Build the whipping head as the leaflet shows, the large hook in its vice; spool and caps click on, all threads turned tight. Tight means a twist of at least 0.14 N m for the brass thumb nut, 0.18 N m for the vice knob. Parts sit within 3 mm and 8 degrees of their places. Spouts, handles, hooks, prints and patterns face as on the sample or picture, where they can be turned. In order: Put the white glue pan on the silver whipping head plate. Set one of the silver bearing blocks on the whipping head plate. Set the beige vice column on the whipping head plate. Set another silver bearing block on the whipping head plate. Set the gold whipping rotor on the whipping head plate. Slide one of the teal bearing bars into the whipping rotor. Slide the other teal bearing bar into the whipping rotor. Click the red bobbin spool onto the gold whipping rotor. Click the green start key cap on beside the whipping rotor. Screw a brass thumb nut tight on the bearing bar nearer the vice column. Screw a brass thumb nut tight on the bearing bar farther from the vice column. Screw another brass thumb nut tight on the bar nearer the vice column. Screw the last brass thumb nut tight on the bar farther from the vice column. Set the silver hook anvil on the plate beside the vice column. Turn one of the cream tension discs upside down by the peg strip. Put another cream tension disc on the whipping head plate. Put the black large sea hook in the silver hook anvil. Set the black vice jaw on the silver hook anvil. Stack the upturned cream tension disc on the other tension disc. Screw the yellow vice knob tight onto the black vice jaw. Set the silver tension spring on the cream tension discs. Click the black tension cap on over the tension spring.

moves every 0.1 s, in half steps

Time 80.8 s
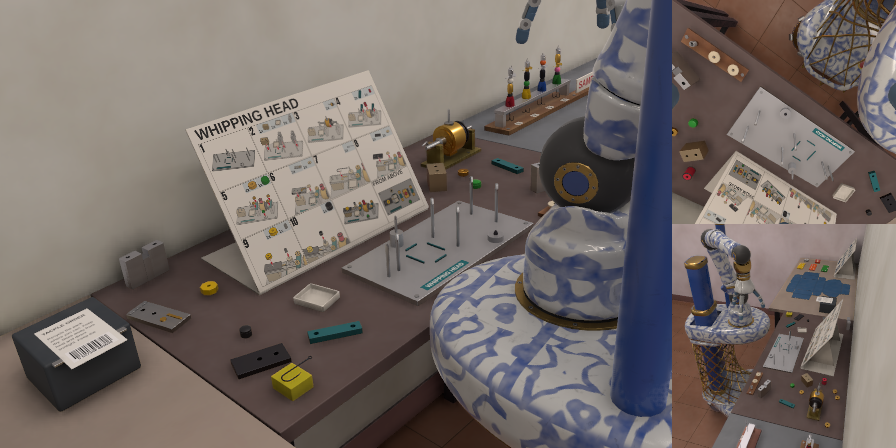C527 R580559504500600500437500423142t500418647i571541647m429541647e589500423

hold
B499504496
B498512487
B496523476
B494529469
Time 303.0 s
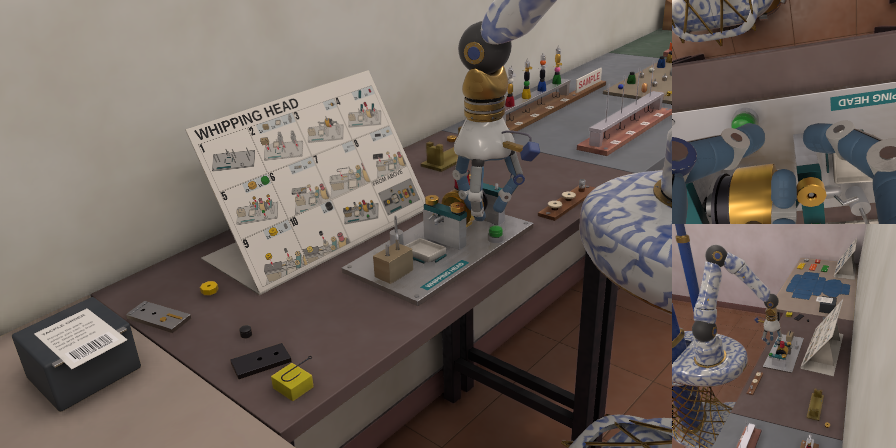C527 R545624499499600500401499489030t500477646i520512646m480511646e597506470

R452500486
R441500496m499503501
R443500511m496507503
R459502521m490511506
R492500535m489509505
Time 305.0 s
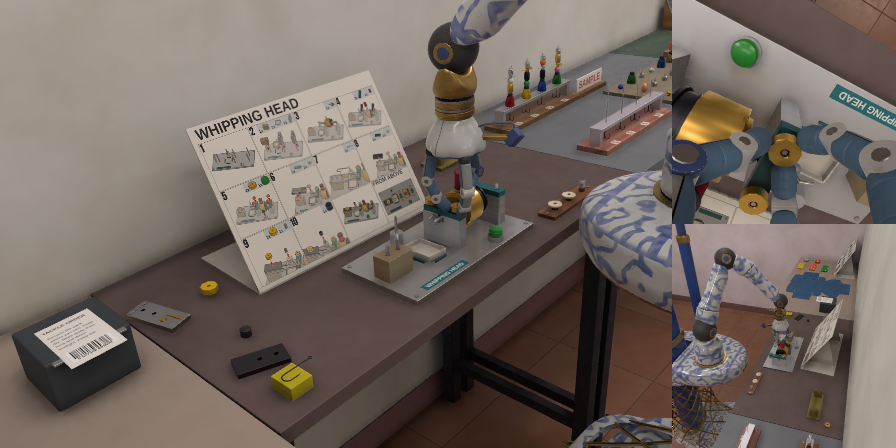C527 R536624505500600500425500434018t500483647i516509646m486508646e590508475

Rt500511496m510494494
Rt500511495i486492493m512493493
R500500500500512500500t500513494i484492491m515491491
R500500500500532500500
R500500500500548500500e497508480
R500500500500556500500
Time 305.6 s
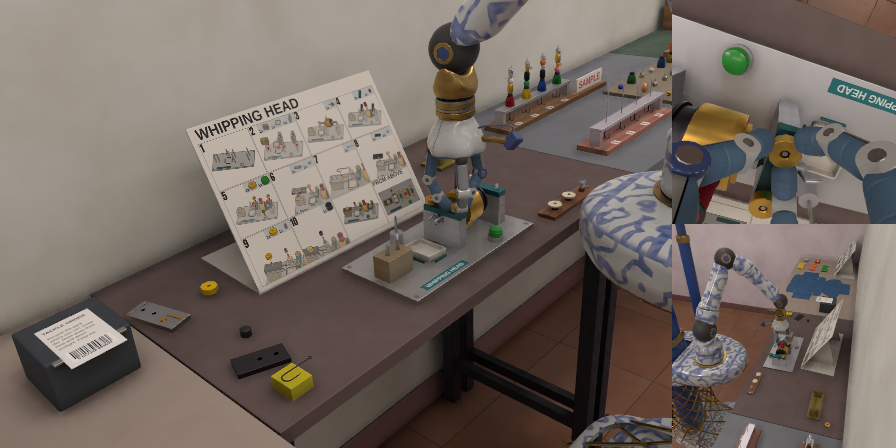C527 R536624505500600500413500450016t500484647i515508646m487508646e589509473

R500500500500558500500i483492491
R500500500500560500500t500513493
R500500500500560500500t500512494i484493492e493510475
R500500500500560500500t500513493i483493491
R498500499500560500500t500512494i484493492m514491492
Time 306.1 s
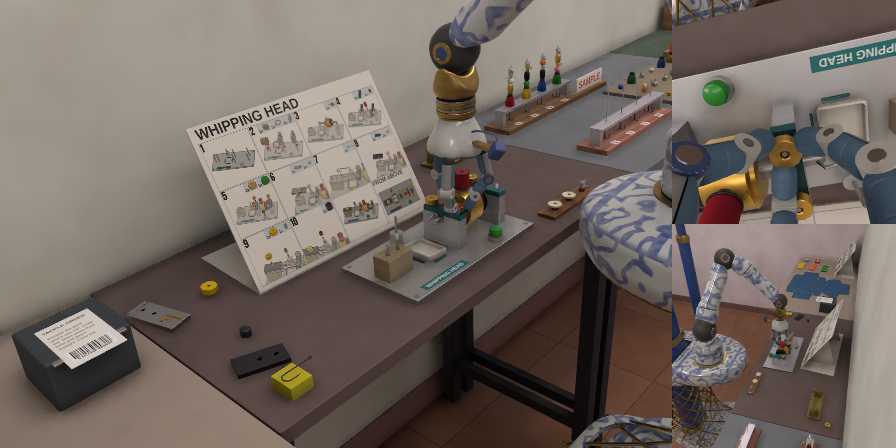C527 R536624504500600500400500502016t500484646i515508646m486508646e588511468

R500500500500560500500t500514493i482492490m516490490
R500500500500546500500t500513494i483493491m515491491
R500500500500522500500t500515492i481492489m518490489
Rt500512494i484493492m515492492
hold
hold
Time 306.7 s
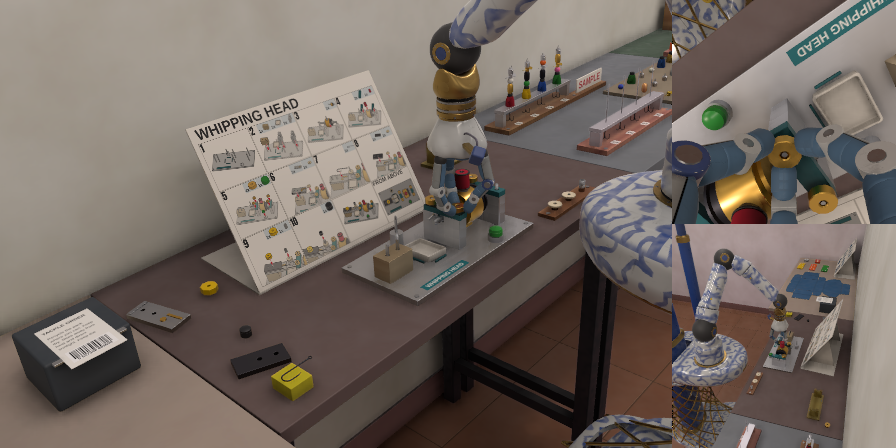C527 R536624504500600500406500533016t500484646i514508646m486508646e588513465

R498500501500498500500t500511495i485494493m513492493
R498500501500494500500t500505498i493497497m506496497
R499500502500490500500t500500499i501500500m500501500
R500500500500482500500t500499500m499501500
R500500500500454500500t500499500i501501500m499502500e503496511
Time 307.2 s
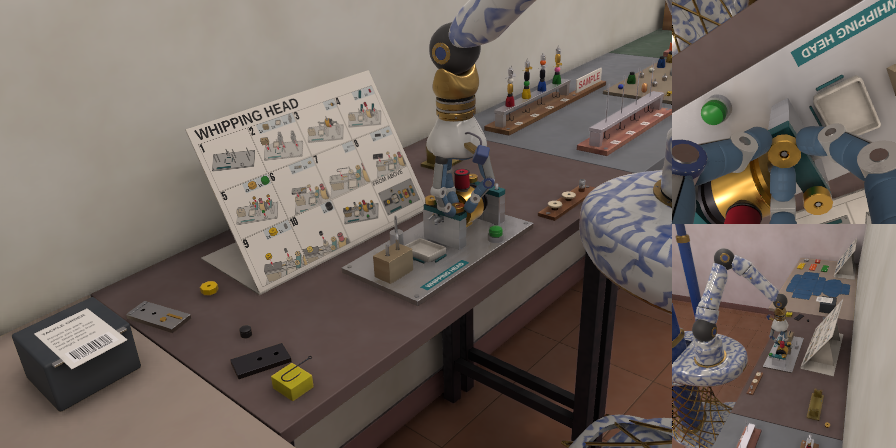C527 R536624504500600500402500522020t500482647i516509647m484508646e588512466

R500500500500424500500t500499500i502501500m498502500
R499500502500410500500t500497500i503502500m497503500
R500500500500408500500t500498500i502501500m498502500
R500498500500408500500m498502500e507488527
R500498500500414500500t500504500i497498500m501500501
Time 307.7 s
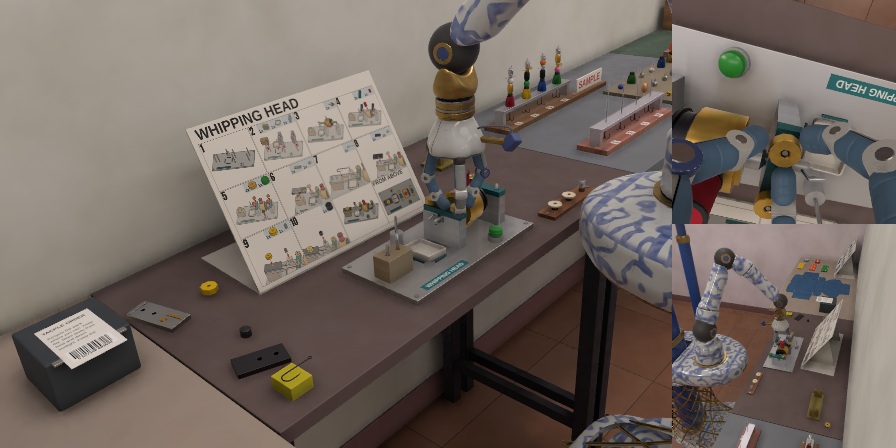C527 R536624505500600500416500445025t500480647i518510647m482510646e589509473

R500500500500446500500t500506500i496497500m503498501
R500500500500484500500i496497500m504498500
Rt500501500i499500500m505497500
Rm505497499
Rt500506497i494497497m505497497
Rt500513494i485491492m512493493
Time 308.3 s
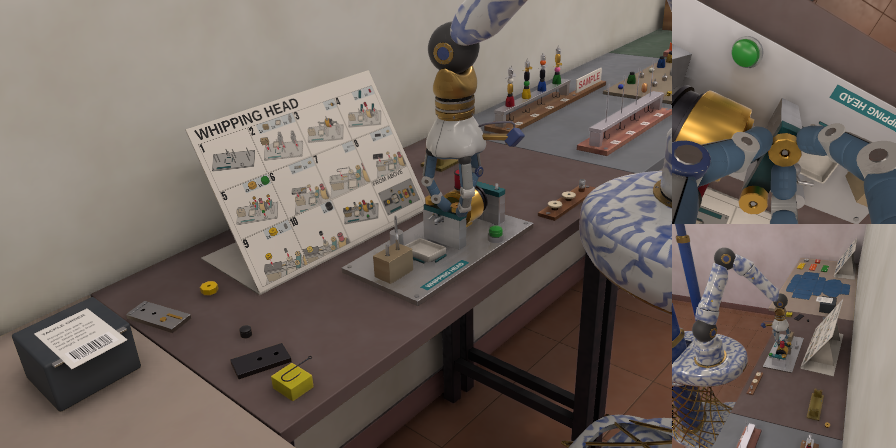C527 R536624505500600500425500434019t500483647i516509647m485508647e590508475

Rt500515493i483490490m515492491
Ri484490491
R500498500499512502500i484490491
R500498500500532500500m515492491
R500500500500548500500t500514493i483489490
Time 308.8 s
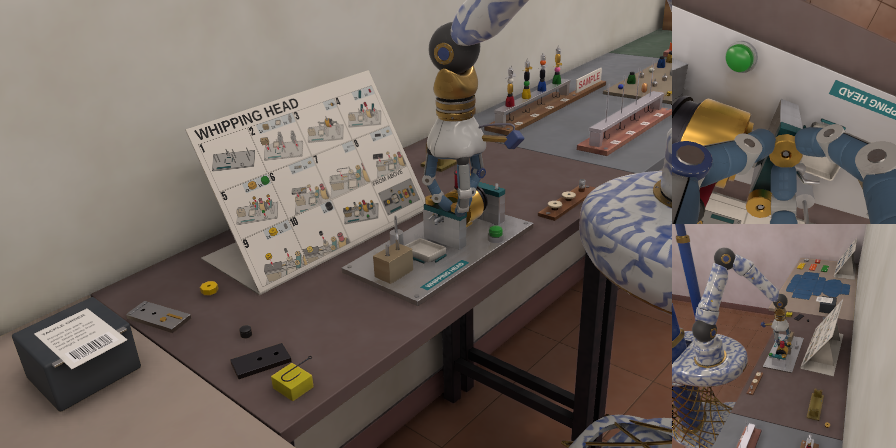C527 R536624505500600500416500445016t500485647i515508646m486508646e590508475

R498500499500556500500m516491491e494508477
R500500500500560500500t500516492i481489489m517491490
R499500498500560500500i479488488
R499500498500560500500t500518491i478487486m519489488
R500500500500560500500e495512474
